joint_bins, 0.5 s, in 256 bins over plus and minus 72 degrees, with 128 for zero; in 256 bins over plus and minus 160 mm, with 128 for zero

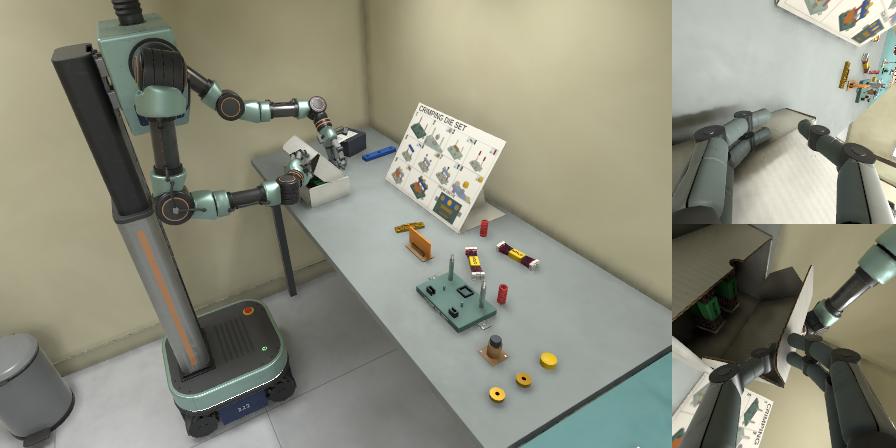R joints -17 3 101 91 -55 -122, 446 -62 169, 56 82 -9, -34 32 88, 5, tips 0 -11 146, 12 12 146, -12 10 146. L joints 35 -9 46 37 -77 87, 598 -7 84, 5 -69 -72, -3 -72 69, 29, tips 0 24 145, 12 -23 146, -12 -22 147. Torso joints 820. Base. Camera 18 -1342 815, 31 77 -56, 90 -42 -9

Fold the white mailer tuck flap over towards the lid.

130 138 144 113 118 200 87 128 115 128 128 141 128 128 142 128 128 128 129 128 128 128 56 128 128 128 128 128 128 128 126 128 128 128 128 128
